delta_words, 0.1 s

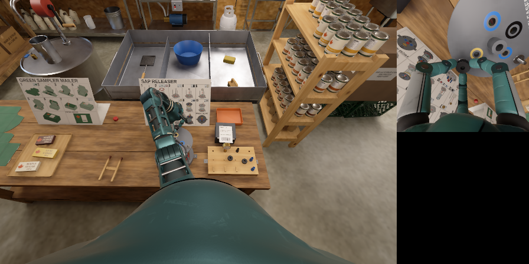R -117 696 479, 0 100 0, -92 0 -39, 28, tips 0 -23 151, 20 12 151, -18 11 151. Base. Head 1 57. Camera 900, 0 84 54, 100 0 0

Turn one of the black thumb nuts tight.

R right 1 near 1 ccw 28 close 1t500500501i500500501m500500500 B500500500
